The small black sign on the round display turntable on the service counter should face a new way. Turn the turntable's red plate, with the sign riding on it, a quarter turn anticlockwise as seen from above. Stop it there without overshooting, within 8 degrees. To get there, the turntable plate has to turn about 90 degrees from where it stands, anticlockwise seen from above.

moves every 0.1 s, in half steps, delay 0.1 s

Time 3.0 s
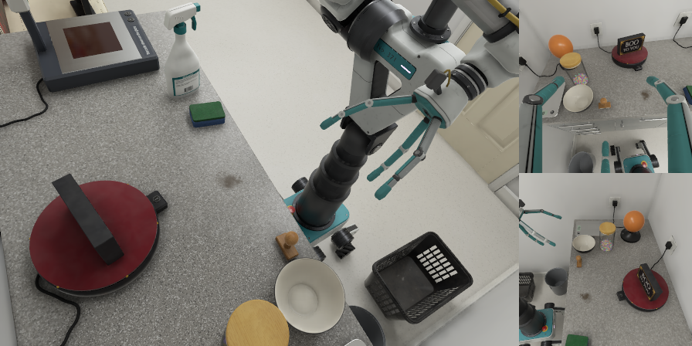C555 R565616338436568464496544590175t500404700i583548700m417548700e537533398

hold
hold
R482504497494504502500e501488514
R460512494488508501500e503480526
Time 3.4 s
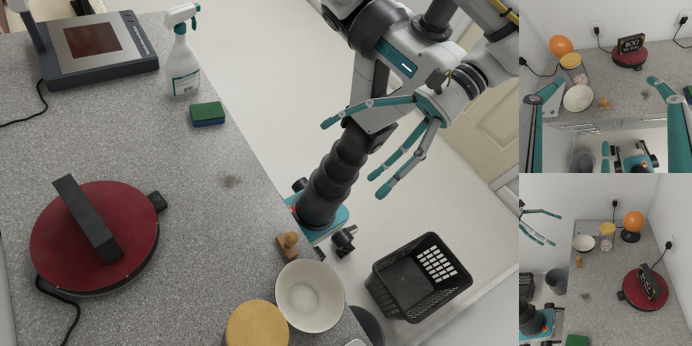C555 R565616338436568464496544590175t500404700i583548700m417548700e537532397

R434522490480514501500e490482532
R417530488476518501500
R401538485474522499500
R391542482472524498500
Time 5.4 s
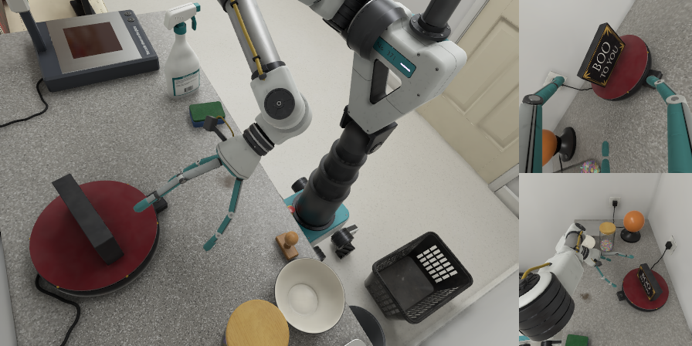C555 R480648324433561459551579534175t500404700i583548700m417548700e493558422

hold
hold
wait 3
R506494498
R508494498
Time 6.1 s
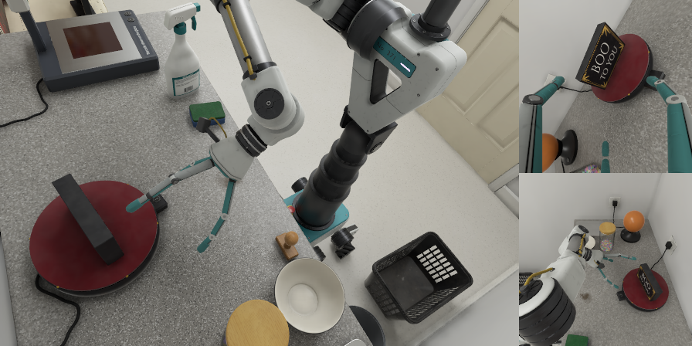C555 R478649324433561458552579532175t500404700i583548700m417548700e492560423

hold
hold
hold
hold
Rt500517507i492496504m508495504
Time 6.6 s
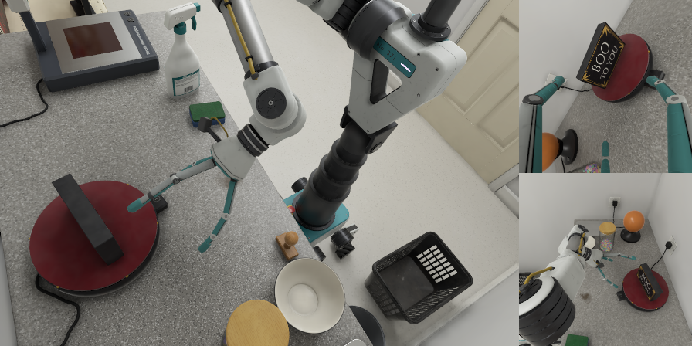C555 R479649324433561458552579533175t500404700i583548700m417548700e492560423

Rt500566515i475489510m523486510
Rt500609506i436469515m561464515
Rt500631477i425463509m571458509
Rt500602461i443471501m555468502
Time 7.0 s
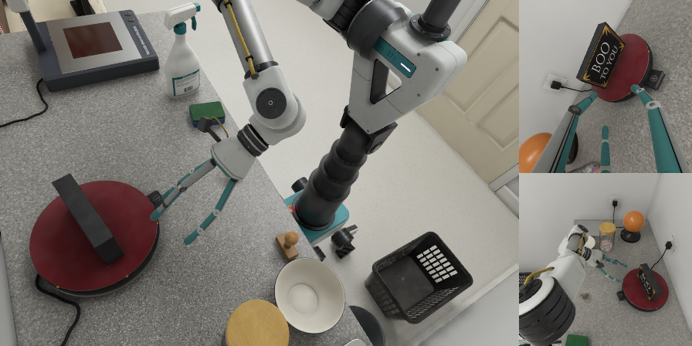C555 R479649324433561458552579533053t500497712i539528714m458523714e492560423

Rt500553471i474487497m525485498
Rt500514490i490495498m510494498
Rt500498502i494496497m504499498
Rt500479513i499496484m503501484
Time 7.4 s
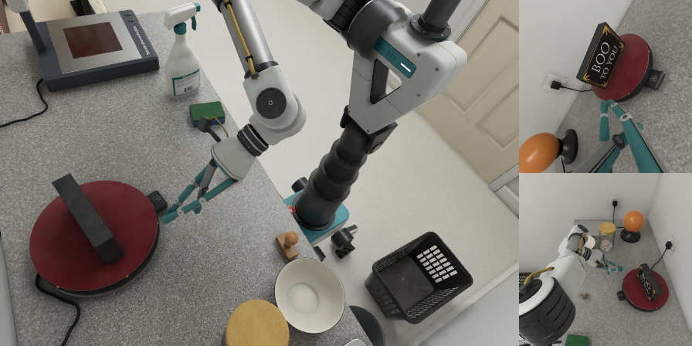C555 R479649324433561458552579533043t500572679i500508713m497498713e492560423

Rt500450520i506496460m496506461
Rt500443516i515502441m487513441
Rt500454507i513502456m484514454
Ri507503477
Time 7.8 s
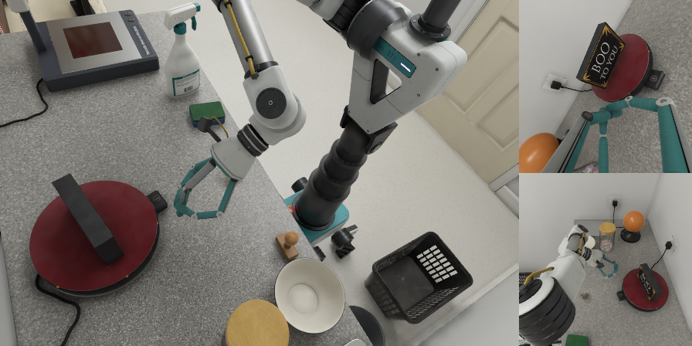C555 R479649324433561458552579533022t500530692i510505665m490499664e492560423

Rt500487502i505503494m497504492
Rt500495500i503501494m498501498
R502498498
R486512491m500500499
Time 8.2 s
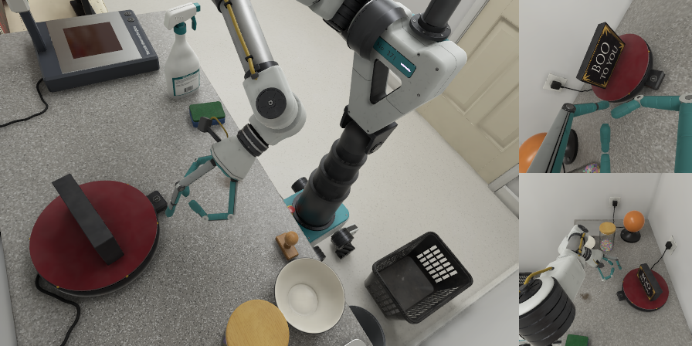C555 R479649324433561458552579533010t500501699i514508648m486508647e492560423

R467532480
R445556471e485544483
R434574464e483554479
R444576469e485554477
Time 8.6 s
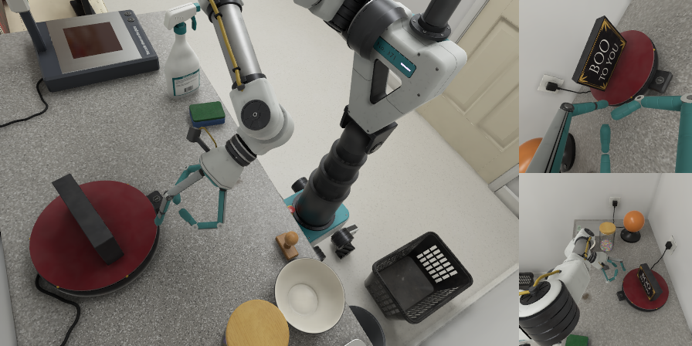C555 R472655320433561459552579533009t500500699i514508646m486508646e491563421

R461572480
R483558489
R494546498
R502528506
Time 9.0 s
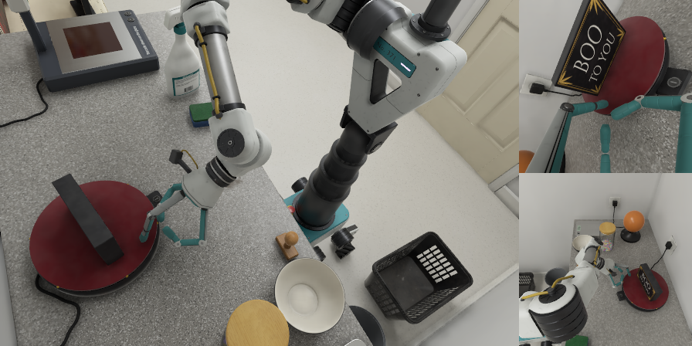C555 R465667317433561459552579533009t500500699i514508646m486508646e489572417

R505512516
R506506528500498500500t500502500
R504504536t500504500
R500504544500498500500t500505499e490492536
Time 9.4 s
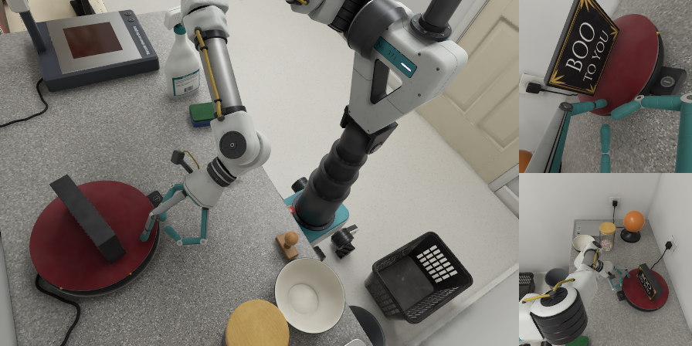C555 R466669319433561457551579533011t500496700i514508646m486508646e488574418

R497504550500498500500t500506499
R491504556502496500500t500506498
R487504559t500506498
R479504561502496498500t500506498e487494563
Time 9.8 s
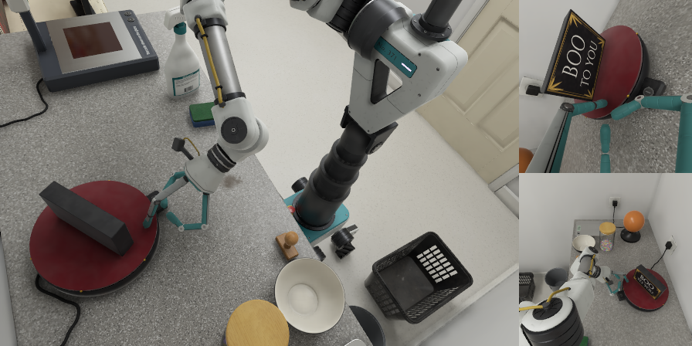C555 R465669328434560456550580533010t500498700i514508646m486508646e486572425

R475506559e489492563
R469506556t500506499
R463506554502498500500
R457506548502496500500
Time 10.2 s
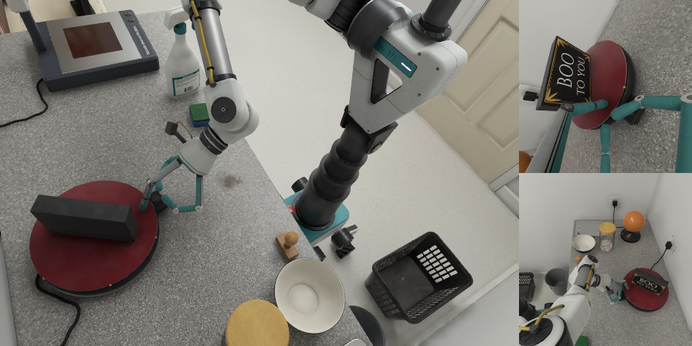C555 R460669337435561455550579534010t500499700i514508646m486508646e484571436

R454506544t500507498
R454506538500496498500
R454506532e488528565
R457506524t500507497
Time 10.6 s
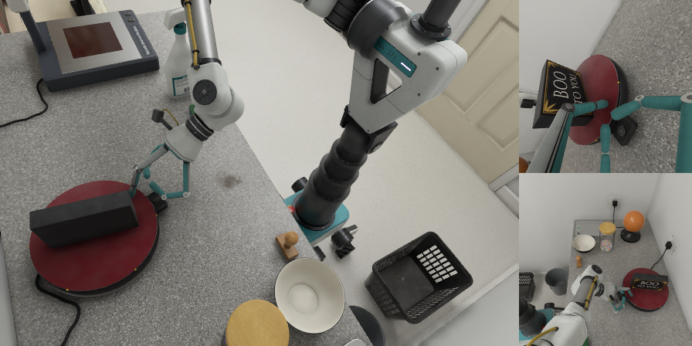C555 R452669344436560453549580536009t500499700i514508646m486508646e482571447

R459506520502498500500
R465506514
R471506510502498500500e496518530
R482506507e495522524
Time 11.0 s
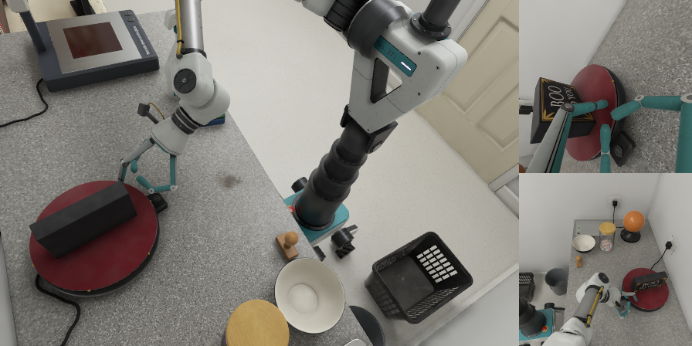C555 R445669347436560452548580536009t500500700i514508646m486508646e481574454

Re497514516
hold
hold
hold
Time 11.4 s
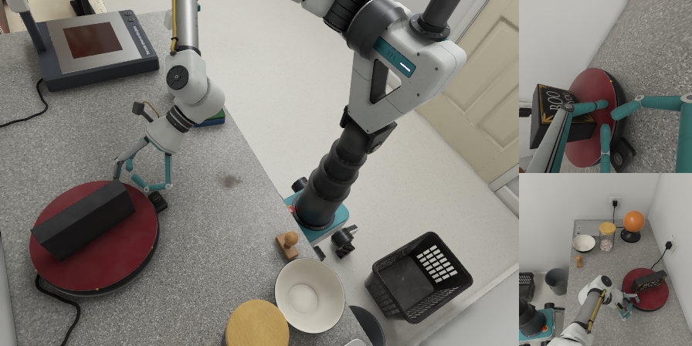C555 R443669348436560452548580537009t500499700i514508646m486508646e481576457

R504488502t500508497
R506470502
R514440507
R527414513t500502500e518452537
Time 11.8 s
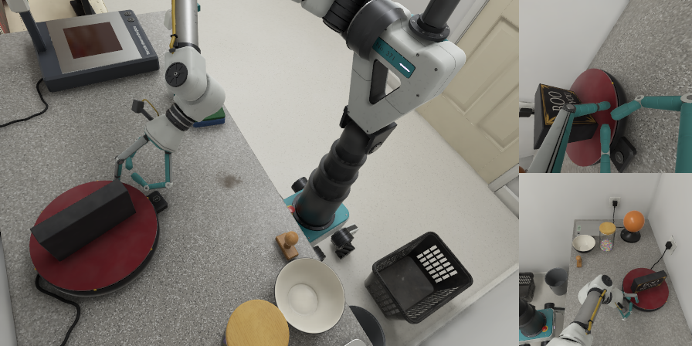C555 R443667348436561453549579537013t500506697i514508646m486508646e481575457

R547400525t500495502e523446547
R564400531t500494502e527444554
R568414536t500495502e527454554
R560428531e526460545
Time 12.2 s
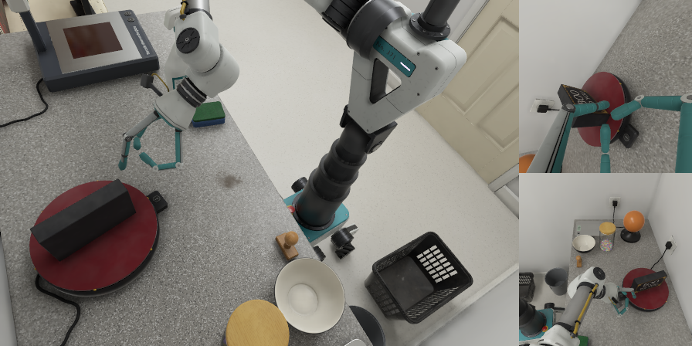C555 R451651352436561452548579537010t500502699i514508646m486508646e485566464

R539454520
R520476509
R508492500
hold
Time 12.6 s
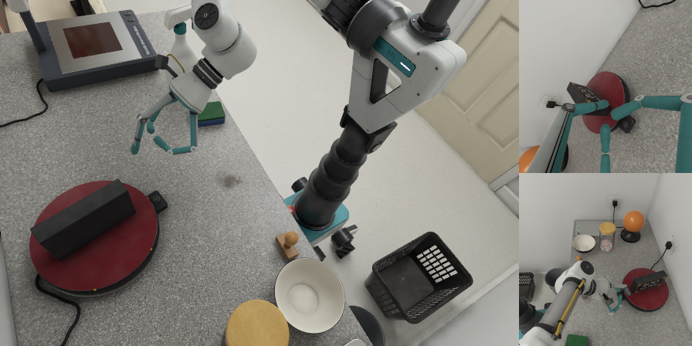C555 R457643356436561452548579537009t500500700i514508646m486508646e488561469

hold
Rt500495501i501500505m499501505
Rt500472507i513507528m487508528
Rt500441507i538522548m461522548
Rt500425500i555532543m445532543
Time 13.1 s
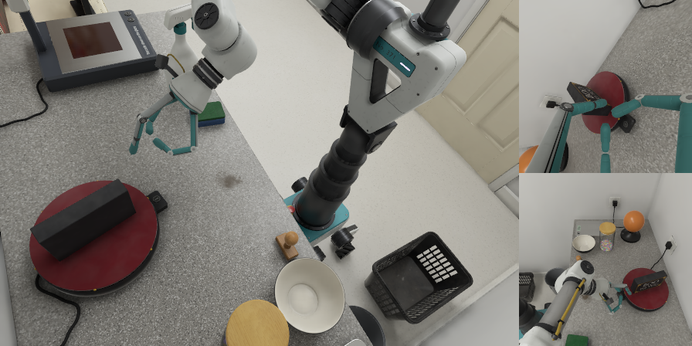C555 R457643356436561453549579537021t500490703i518510657m482510657e488561469

Rt500438493i546526522m454526522
Rt500465492i523513505
Ri513507500m488507500
hold
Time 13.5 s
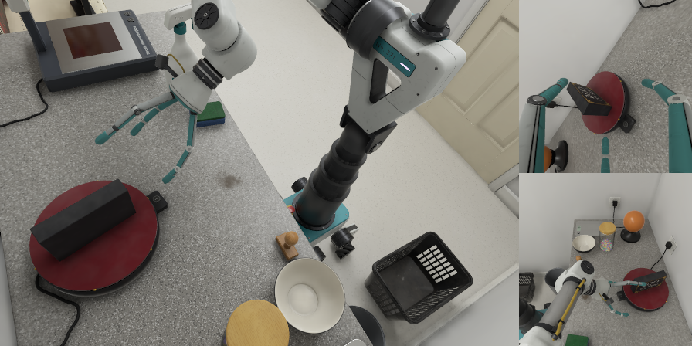C555 R457643356436561453549579537167t500407701i576544700m423544700e488561469

hold
hold
hold
hold
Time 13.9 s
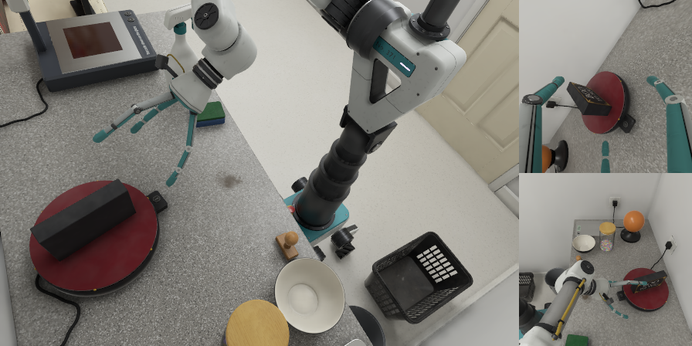C555 R457643356436561453549579537175t500404699i584548700m417548700e488561469

hold
hold
hold
hold
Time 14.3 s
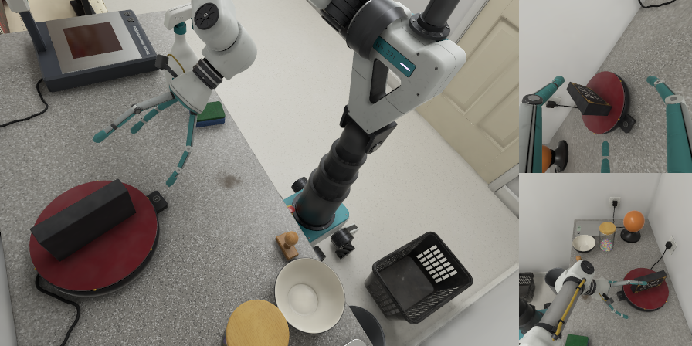C555 R457643356436561453549579537175t500404699i584548700m417548700e488561469

done
